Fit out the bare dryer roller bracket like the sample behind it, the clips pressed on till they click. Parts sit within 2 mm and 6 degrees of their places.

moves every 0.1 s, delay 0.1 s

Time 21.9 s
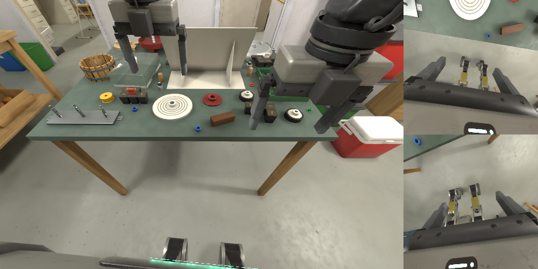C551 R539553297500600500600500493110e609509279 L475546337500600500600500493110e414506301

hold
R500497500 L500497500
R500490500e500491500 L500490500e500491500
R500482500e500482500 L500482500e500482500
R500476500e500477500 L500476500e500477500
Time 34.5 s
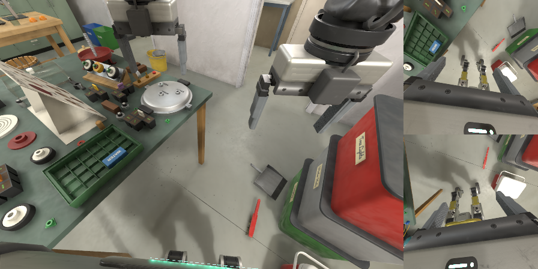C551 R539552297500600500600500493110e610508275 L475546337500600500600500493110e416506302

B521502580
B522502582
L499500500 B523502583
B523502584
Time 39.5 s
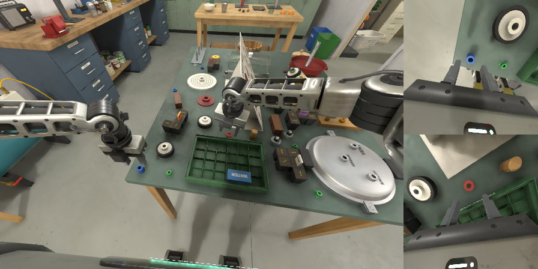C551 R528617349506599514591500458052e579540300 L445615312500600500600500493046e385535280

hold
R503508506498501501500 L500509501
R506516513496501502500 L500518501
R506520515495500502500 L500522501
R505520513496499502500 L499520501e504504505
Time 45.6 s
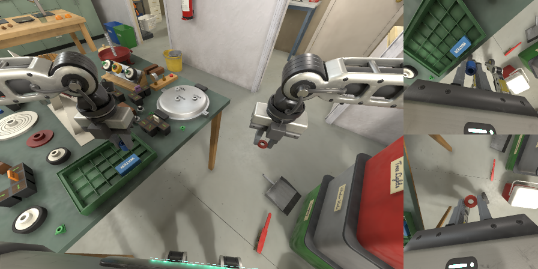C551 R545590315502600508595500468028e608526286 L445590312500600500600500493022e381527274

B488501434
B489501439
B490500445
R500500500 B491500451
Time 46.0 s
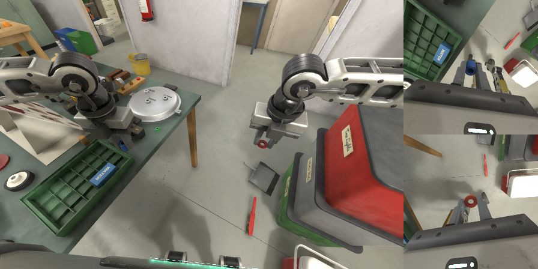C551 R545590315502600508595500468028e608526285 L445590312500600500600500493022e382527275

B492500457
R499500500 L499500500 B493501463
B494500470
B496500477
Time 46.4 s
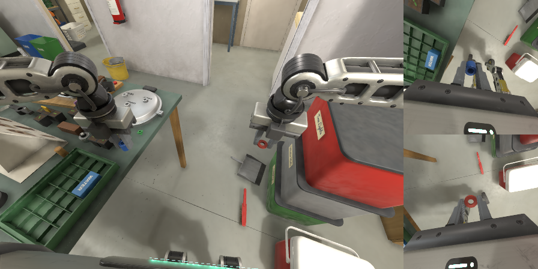C551 R545590315502600508595500468028e609526283 L445590312500600500600500493022e382527276

B497500485
R499500501 L499500500 B498500493
B498500497
B496500496
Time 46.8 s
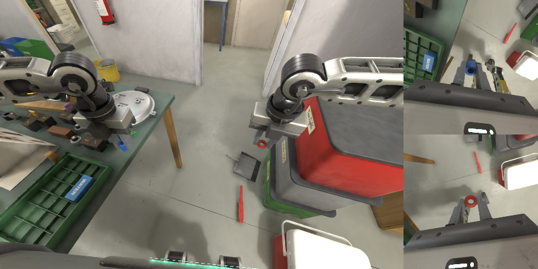C551 R545590315502600508595500468028e609526282 L445590312500600500600500493022e382527277

B493500492
B488500488
B483500484
B479500480
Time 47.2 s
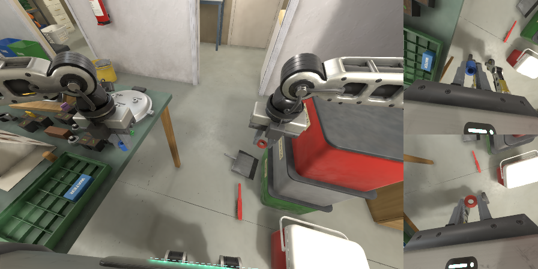C551 R545590315502600508595500468028e609526283 L445590312500600500600500493022e382527276

B476501476
B472501473
B468501469
B464501465
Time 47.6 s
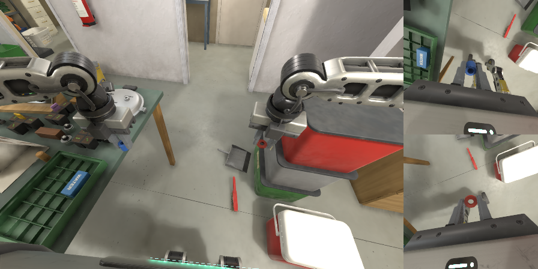C551 R545590315502600508595500468028e609526285 L445590312500600500600500493022e382527277

R501500499 B461501462
L501500500 B458502459
B454502455
B451502452
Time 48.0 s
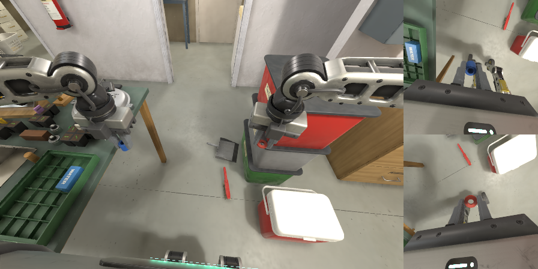C551 R545590315502600508595500468028e609526286 L445590312500600500600500493022e382527277

R500499499 B448502449
B445503446
B442503443
B440503441
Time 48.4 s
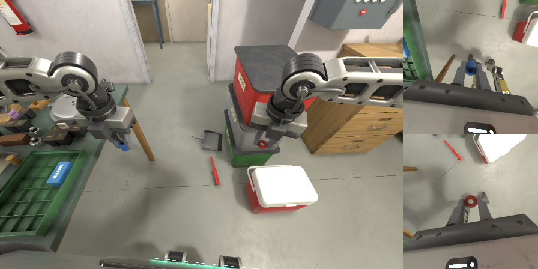C551 R545590315502600508595500468028e608526287 L445590312500600500600500493022e382527277

B437504439
R500500500 B435504437
B433504434
B431504432
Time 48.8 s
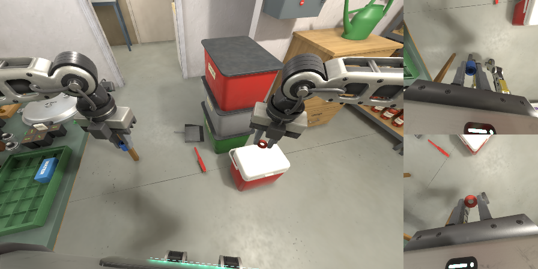C551 R545590315502600508595500468028e608526288 L445590312500600500600500493022e381527278

B429505431
B428505430
B427505428
R500500500 L500500500 B426505427
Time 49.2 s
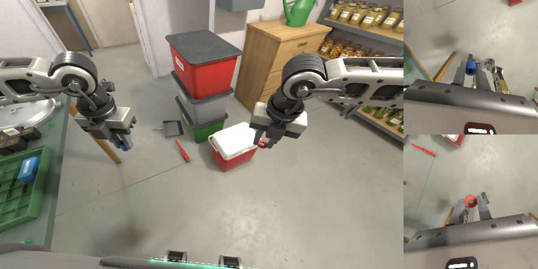C551 R545590315502600508595500468028e608526289 L445590312500600500600500493022e381527278

B425505426
B424505426
B424505426
B424505425
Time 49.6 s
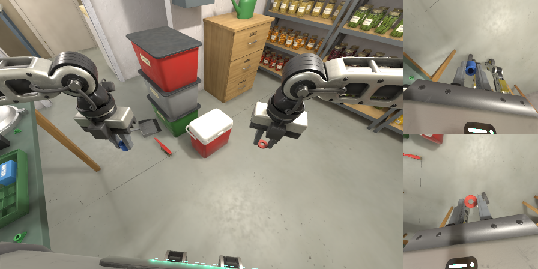C551 R545590315502600508595501468028e608526289 L445590312500600500600500493022e381527278

B424505425
B424505426
B424505426
B425505426
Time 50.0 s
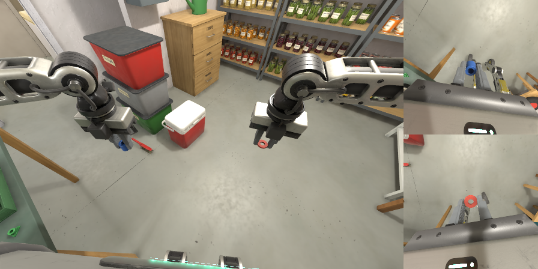C551 R545590315502600508595501468028e608526289 L445590312500600500600500493022e381527278

B426505427
B427505429
B429505431
B430505432
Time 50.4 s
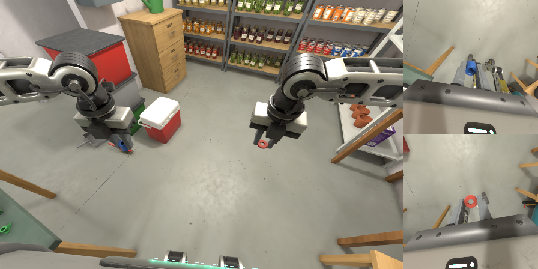C551 R545590315502600508595501468028e608526289 L445590312500600500600500493022e381527278

B432504433
B434504435
B436504437
B438503439
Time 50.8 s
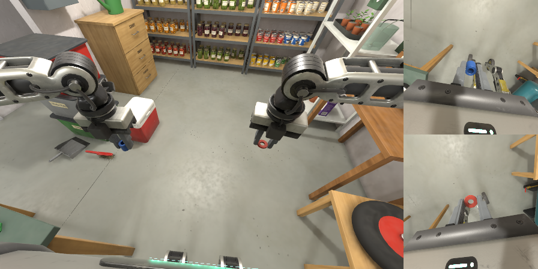C551 R545590315502600508595501468028e608526288 L445590312500600500600500493022e381527278

B441503442
B443503445
B446503447
L499500500 B449502450
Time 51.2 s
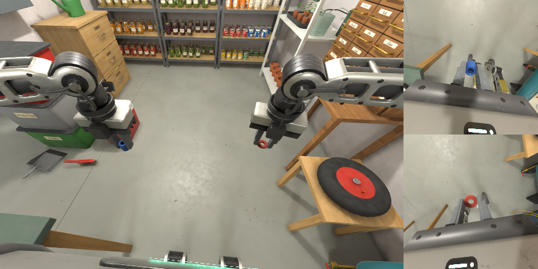C551 R545590315502600508595500468028e609526287 L445590312500600500600500493022e382527278

B453502453
B456502457
B459501460
B462501463
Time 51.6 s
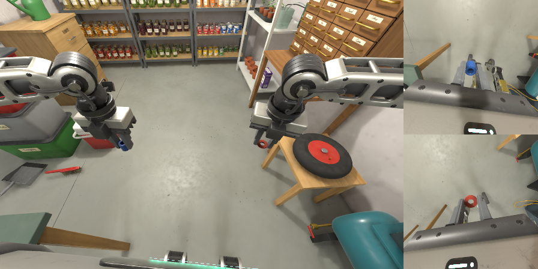C551 R545590315502600508595500468028e609526286 L445590312500600500600500493022e382527277

B466501466
R499500501 B470501470
B473501474
B477500478
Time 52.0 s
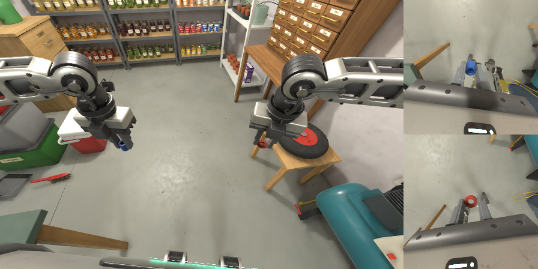C551 R545590315502600508595500468028e609526284 L445590312500600500600500493022e382527277

L499500500 B481500482
L499500500 B486500486
B490500490
B493500494
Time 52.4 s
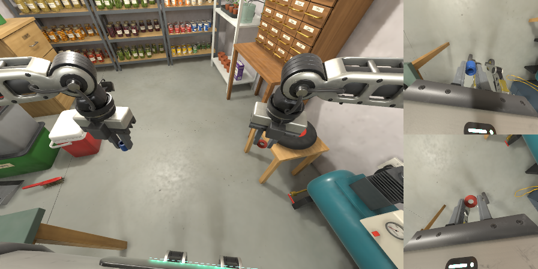C551 R545590315502600508595500468028e609526283 L445590312500600500600500493022e382527277

hold
B496500503
B491500510
B482500517
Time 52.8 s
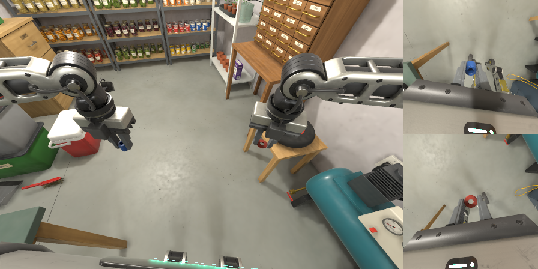C551 R545590315502600508595500468028e610526282 L445590312500600500600500493022e382527277

B474499524
R499499499 B467499532
R499500500 B461499538
L499500499 B456498544
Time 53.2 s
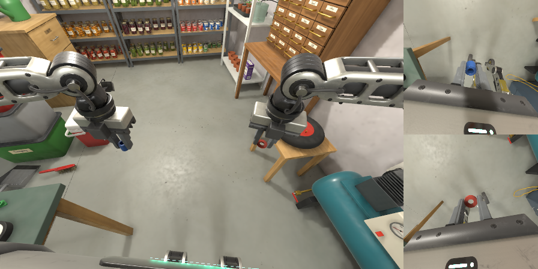C551 R545590315502600508595500468028e610526282 L445590312500600500600500493022e383527280

B450498550
B445497555
B440497559
R499499499500499500500 B436496563
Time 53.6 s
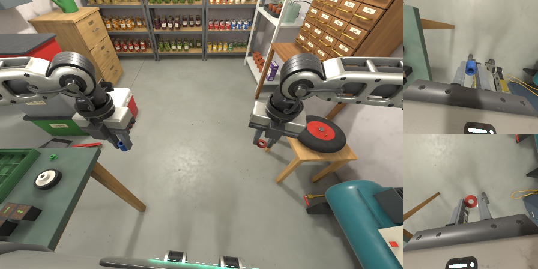C551 R545590315502600508595500468028e611526283 L444590312500600500600500493022e384527282

B433496566
R500500500 B431496569
B429495570
B428495571
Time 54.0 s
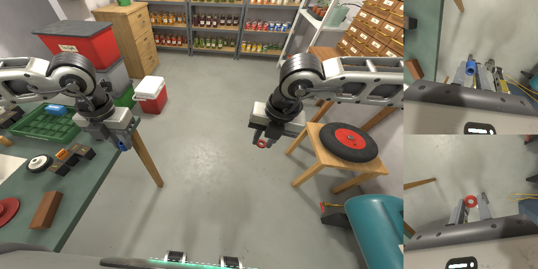C551 R544590315502600508595500469028e611526283 L444590312500600500600500493022e384527283

B428495572
B428495572
L500500500 B429495570
B431496568
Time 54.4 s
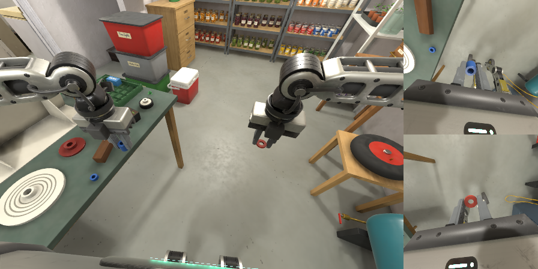C551 R545590315503600508595500469028e611526283 L444590312500600500600500493022e384527283

B434496565
B438497562
B442497558
B447497553
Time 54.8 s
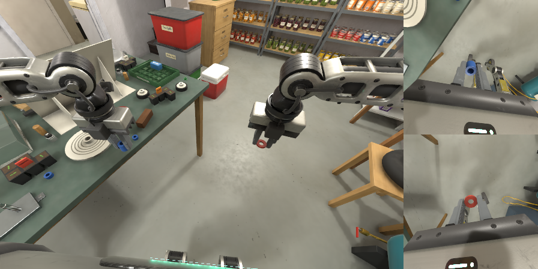C551 R544590315502600508595500469028e611526283 L444590312500600500600500493022e384527282

R501500500 B452498548
B457498542
B463499536
B470499530
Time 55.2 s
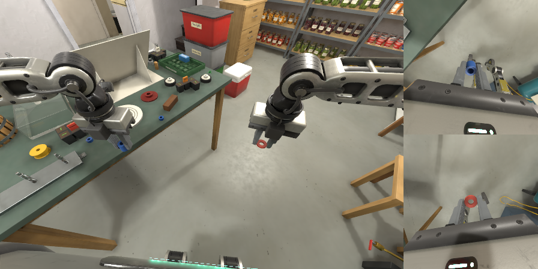C551 R545590315502600508595500469028e610526283 L444590312500600500600500493022e383527280

L501500501 B478500523
B485500515
R501500501500501500500 L501500502 B492500508
R501500500
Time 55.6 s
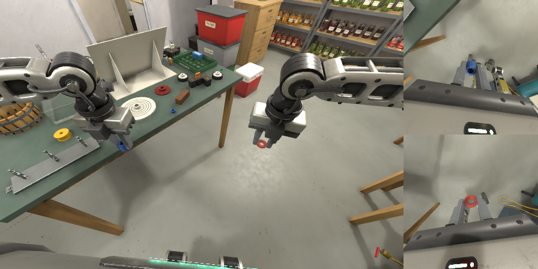C551 R545590315502600508595500469028e609526283 L445590312500600500600500493022e382527277

hold
hold
hold
hold
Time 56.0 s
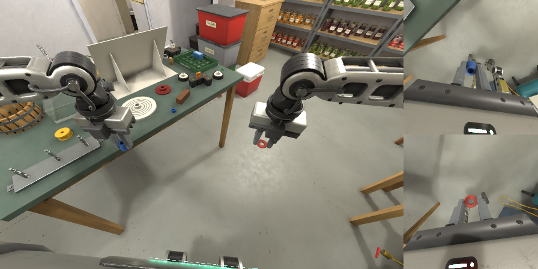C551 R545590315503600508595500468028e609526282 L445590312500600500600500493022e382527276

B501500502
B504500508
B509500518
B515500528
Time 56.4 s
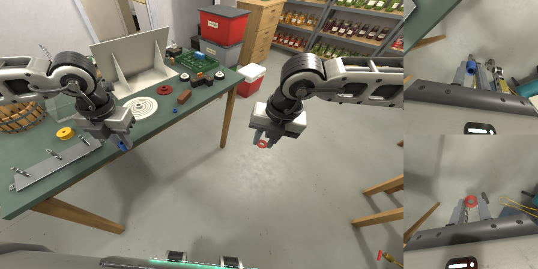C551 R545590315502600508595500468028e610526281 L445590312500600500600500493022e383527277

R499500501 B520501537
B524501545
L499500500 B527501553
B531502560
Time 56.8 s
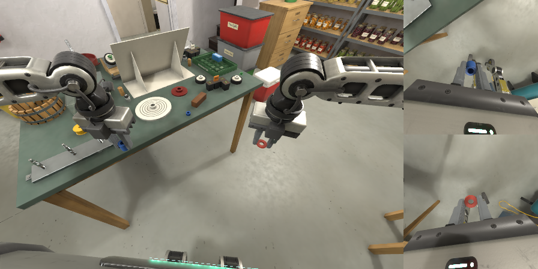C551 R545590315503600508595500468028e610526279 L445590312500600500600500493022e383527277

B534502567
R499500501 B537502572
L499500500 B539503576
B541503578
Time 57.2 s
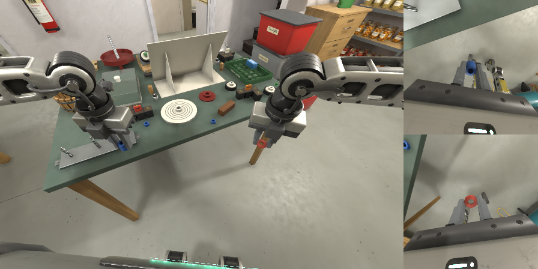C551 R544590315502600508595500468028e610526277 L444590312500600500600500493022e384527277

B542503581
B543503582
B542503581
B541503580
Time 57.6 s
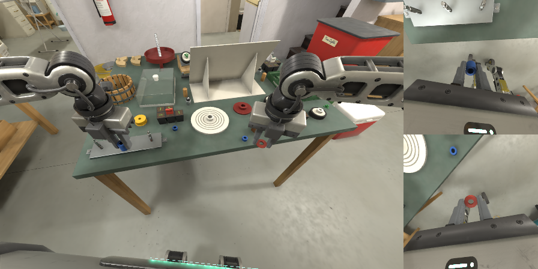C551 R544590315503600508595500468028e610526277 L444590312500600500600500493022e383527277

B540503577
B539503574
B536503569
B532502563
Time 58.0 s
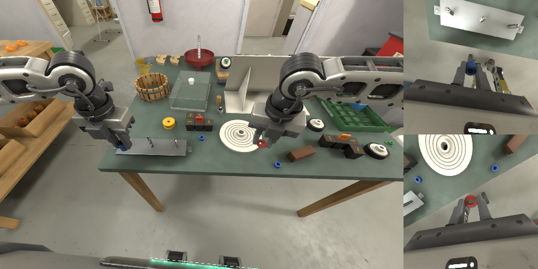C551 R544590315503600508595500468028e610526277 L444590312500600500600500493022e383527277

L500500499 B529501556
B525501549
L501500500 B521501541
B517501533
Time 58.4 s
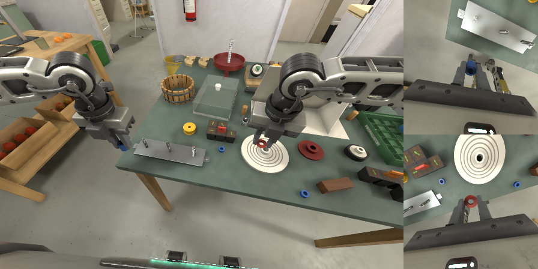C551 R544590315503600508595500468028e610526279 L444590312500600500600500493022e383527276

R501500499 B512500524
L501500500 B507500514
hold
hold
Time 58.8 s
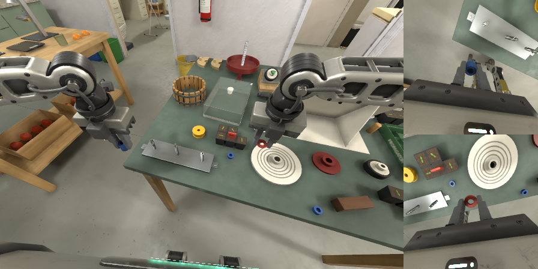C551 R545590315503600508595500468028e609526282 L445590312500600500600500493022e382527276

L511500505 B500500500
L523500511
L534500517
L541500521
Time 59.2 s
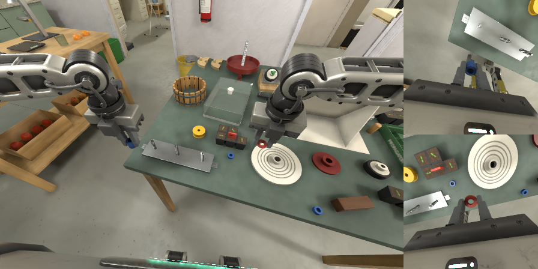C551 R545590315503600508595500468028e609526282 L451590315500600500600500493022e386526281

L545501522
L545502522
L540507520e537500527
L533512516
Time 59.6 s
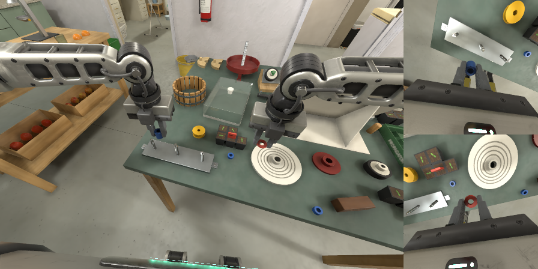C551 R545590315503600508595500468028e609526282 L470590325500600500600500493022e401526297

L519515509
L507515503
L500510501
hold
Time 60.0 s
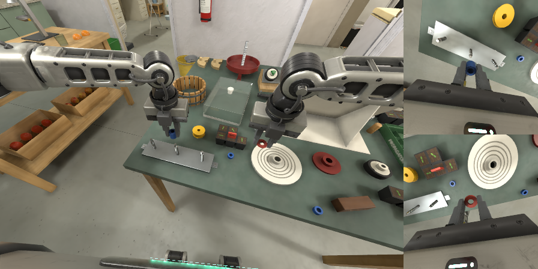C551 R545589315503600508595500468028e609526282 L477596328500600500600500493022e411528303

hold
hold
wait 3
L500512500
L500524500
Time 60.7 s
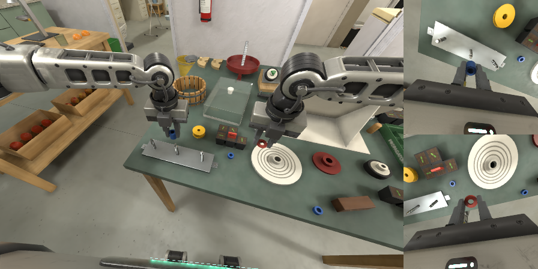C551 R545589315503600508595500468028e609526282 L477597328500600500600500493022e410529303

L500525500
L500519501
L500516501
L500514500
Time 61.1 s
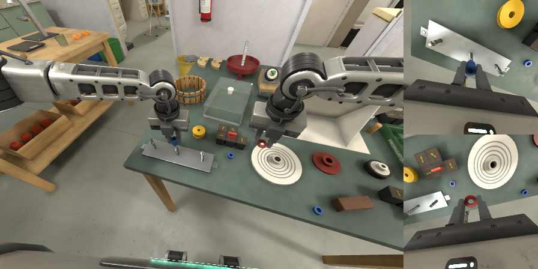C551 R545589315503600508595500468028e609526282 L477607329500600500600500493022e411533304

L500515500
L500519500
L500525500
L500530499
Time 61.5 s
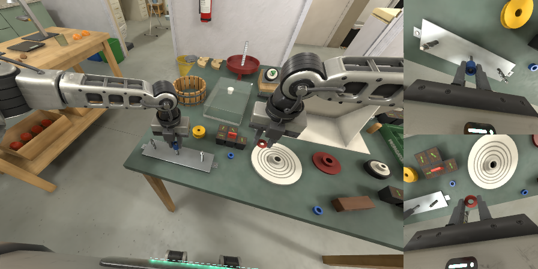C551 R545589315503600508595500468028e609526282 L477614329500600500600500493022e412537304

L501525499
L500518499
L500510499
hold
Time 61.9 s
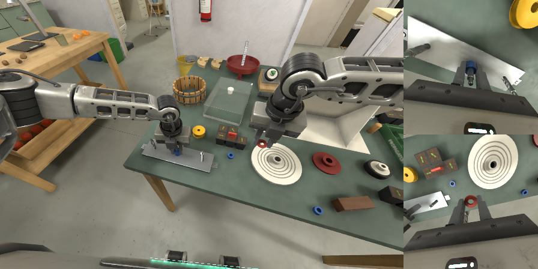C551 R545589315503600508595500468028e609526282 L477624329500600500600500493022e414542304

hold
hold
L500500499500500500516
hold
hold
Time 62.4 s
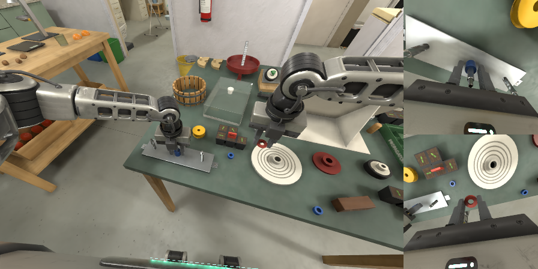C551 R545589315503600508595500468028e609526282 L477624328500600500600500493038e414543304

hold
L500493501
L500482501
L501469501
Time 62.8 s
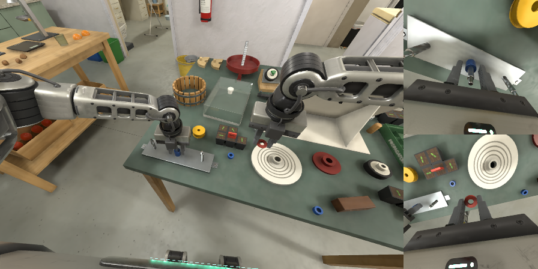C551 R545589315503600508595500468028e609526282 L477622328500600500600500493038e414542304

L501459502
L507459510e504479504
L516468522e517483509
L525480532500500500540
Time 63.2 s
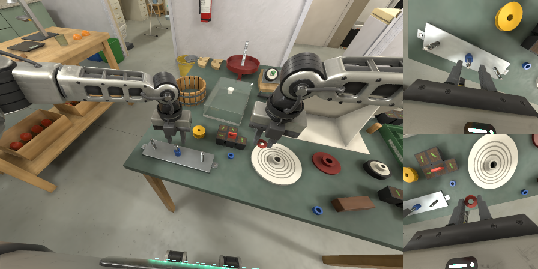C551 R545590315503600508595500468028e609526282 L479607332500600500600500493038e413535304

L529492537
L529500539
L529504539
L526512534500500500500
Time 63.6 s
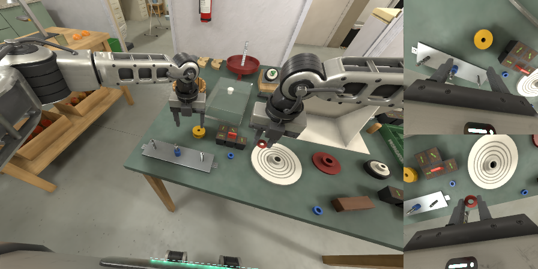C551 R545590315503600508595500468028e609526282 L491603348500600500600500493078e428534310

L519525524
L510530514
L503525506
L500515501
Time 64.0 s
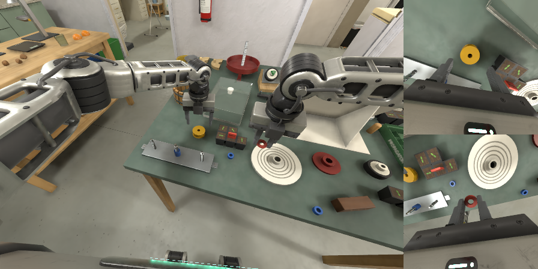C551 R545590315503600508595500468028e609526282 L498613357500600499600500493078e444540311

hold
L499502500
hold
hold
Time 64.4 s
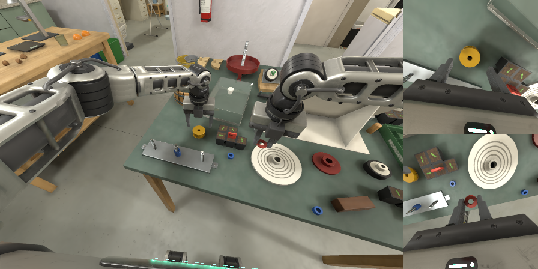C551 R545590315502600508595500468028e609526282 L498615357500600500600500493078e445542311

L500500500
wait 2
L499510502
L498520504
L498524503
